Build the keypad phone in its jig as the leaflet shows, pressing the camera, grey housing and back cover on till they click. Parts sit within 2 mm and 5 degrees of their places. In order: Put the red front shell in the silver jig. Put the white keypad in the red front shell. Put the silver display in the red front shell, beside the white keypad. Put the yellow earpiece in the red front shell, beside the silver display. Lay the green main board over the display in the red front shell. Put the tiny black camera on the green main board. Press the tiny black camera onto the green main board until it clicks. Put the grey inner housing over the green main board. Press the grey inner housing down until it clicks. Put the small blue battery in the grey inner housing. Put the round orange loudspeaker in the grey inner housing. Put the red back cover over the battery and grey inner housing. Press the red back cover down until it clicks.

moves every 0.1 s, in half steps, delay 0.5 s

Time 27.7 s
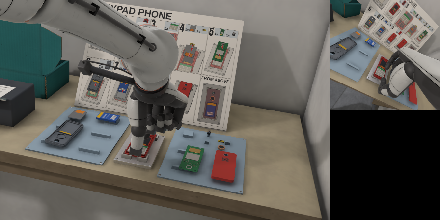C525 R499615443498600500523500597020t524537655i524595657m509562604r486558588l469556580e450512327

R490480507502506499500
R482472513503514501500
R474470519504524503500
R468470525504530503500
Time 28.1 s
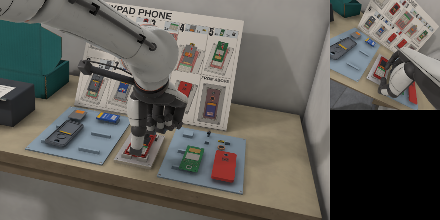C525 R499615443498600500523501597019t524538655i524595657m509562605r486558592l470555583e450512327

R464474527505530502500
R467484527505532502500
R468496527505532502500
R468500527506532504500
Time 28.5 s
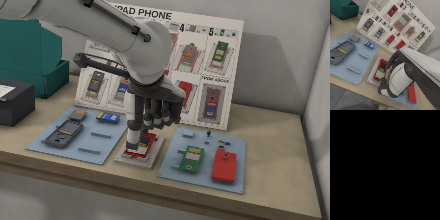C525 R497610446498600501531500595021t524537655i524597657m509562605r486557594l469555584e449512324

R468498525506532504500
R464498527505534502500
R459500534506542504500
R454500538509546505500
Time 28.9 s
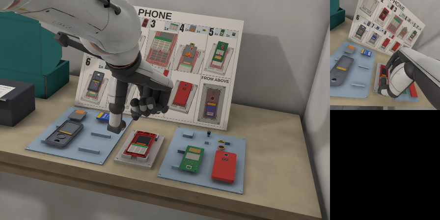C525 R489606452497600505552497585021t524537655i524597657m509562605r486557594l469555584e449512324

R445500542509552505500
R435500550509562505500
R428502557510570506500
R427504560510572506500
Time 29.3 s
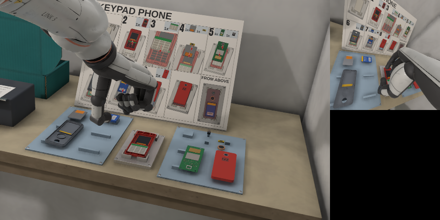C525 R481606458497599510572495569021t524537655i524597657m509562605r486557594l469555584e450512329

R431514554510566506500
R441534544507550505500
R456544533504532505500
R474538519502516504500
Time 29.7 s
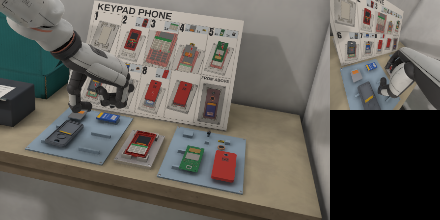C525 R471606467499599517593494537021t524537655i524597657m509562605r486557594l469555584e449513341

R489526510502506504500
R497514504
R500506500501500502500
hold
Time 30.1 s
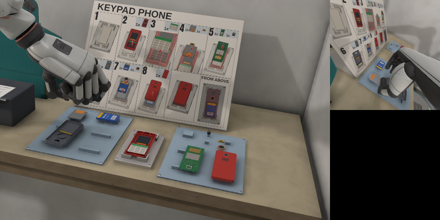C525 R456609479506597523599496489021t524537655i524597657m509562605r486557594l469555584e441521365

hold
hold
hold
hold
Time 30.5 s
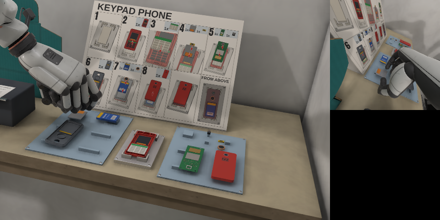C525 R452616483507597524598497481021t524537655i524597657m509562605r486557594l469555584e439525372

hold
hold
R503496496
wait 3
R510508497500502500500
R518516496
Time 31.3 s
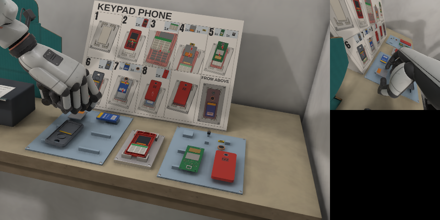C525 R452616482507597524598498481021t524537655i524597657m509562605r486557594l469555584e439525372

R518520496503502501500
R514518497
R508512498
R504506498
hold
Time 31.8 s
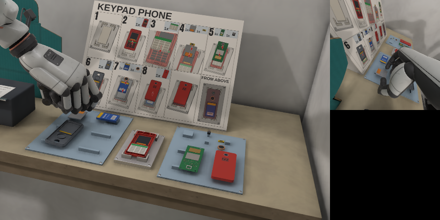C525 R453617482507597524598498481021t524537655i524597657m509562605r486557594l469555584e439525373

hold
hold
Rt501506500i501495500
hold
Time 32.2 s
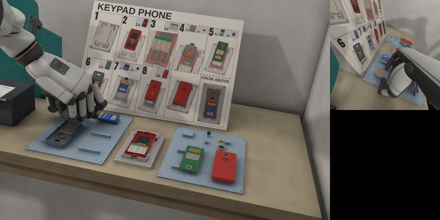C525 R456621482507597525598498480021t524537655i524597657m509562605r486557594l469555584e440525373

Ri501495500
Ri501495500
Ri500495500
Rt499498499i500498499
Rt500501498i500497498m500500497r500500497l501501498
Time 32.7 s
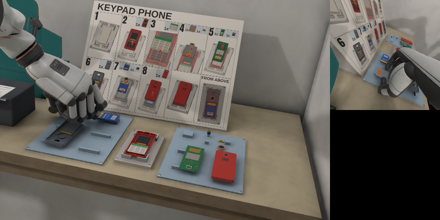C525 R456621482507597525598498480017t524540655i524594657m509562605r486557594l469555584e440525373

R502500499t500503498m500500495r500500496l501501496
R502496499t501506498i501495498r500500496
R501488497m500500495r500500496l501501496
R501484497m500500496r500500496l501501497
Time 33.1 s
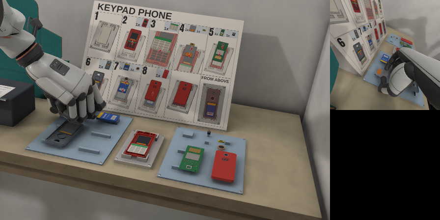C525 R456621482507597525598498480014t525541655i525590657m509562605r486557594l469555584e440525373

R501486497t500505499m500500496r500500496l501501497
Rm500500496r500501496l500501497
R501496497m500500496r499501496l500500497
Rt501505498m500500496r499501496l500501497
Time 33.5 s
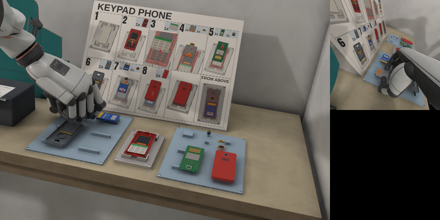C525 R456620482507597525598498480014t524541654i525590657m509562600r486557589l470556580e440525373

Rm500501496r499501497l500501497
hold
Rm500502498r500502498l500501498
hold
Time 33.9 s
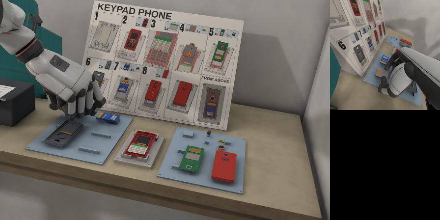C525 R456619482507597525598498480014t524541655i525590657m509562594r486558584l470558576e440525373

R505490496500496500500
R510478493500492500500
R519458489500478500500
R531442485500460500500
R540442481500444500500
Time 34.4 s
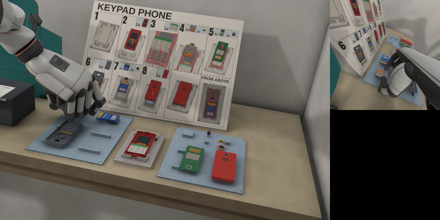C525 R456619482507597525598498480015t525541655i525590657m509564590r486560580l469559572e440525373

R543464479500432500500
R541484480500428500500
R536494482501430502500
R532498484501436502500
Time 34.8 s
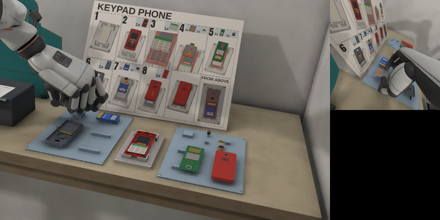C525 R458613481504597525600498493015t525541655i525590657m509564589r486560580l469560572e443520363

R527498487500450500500
R520496490500462500500
R516498492501466502500
R518500491503466501500
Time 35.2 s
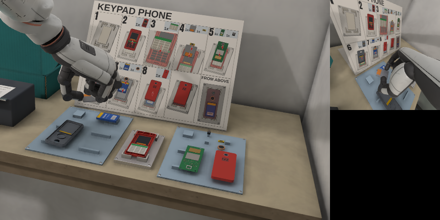C525 R465607478492597524593499536015t525541655i525590657m509564589r486560580l469560572e449514348

R518498491502466499500
R518498491500468500500
R517498494501468502500
R517500494501468502500
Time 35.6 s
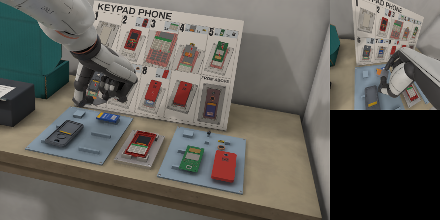C525 R470606475482597517569500572015t525541655i525590657m509564589r486560580l469560572e452512338

R516500492500464500500
R516500492498462501500
R518498491499460503500
R518498491501460502500
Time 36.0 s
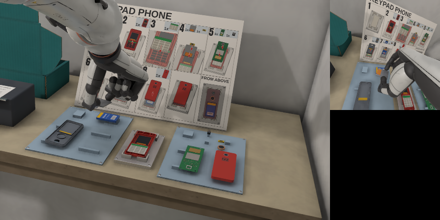C525 R474606473479597513551499586015t525541655i525590657m509564589r486560580l469560572e453512338

R520498490501454502500
R523500489498444501500
R530500488498436501500
R531500487498430501500
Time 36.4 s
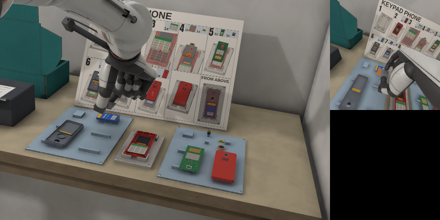C525 R478606471476597506524500597015t525541655i525590657m509564589r486560580l469560572e456513343

R531502485496428502500
R532502484496424502500
R531502482496424502500
R533506482495424503500
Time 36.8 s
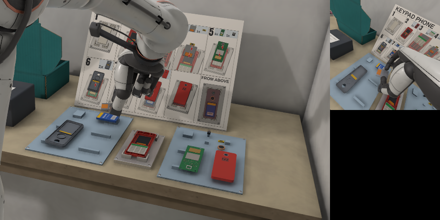C525 R482606469475597496485500599015t525541655i525590657m509564589r486560580l469560572e464517353

R531518482495430503500
R531538482494440501500
R529548481494456501500
R520544486496472500500
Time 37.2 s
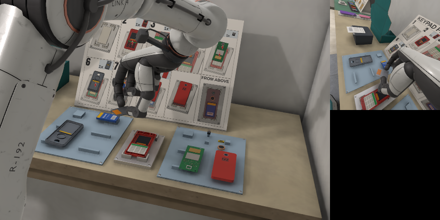C525 R489606466481597484435500576015t525541655i525590657m509564589r486560580l469560572e476526369

R513530489496486500500
R505516493
R503508496497498499500
R501502497499498498500
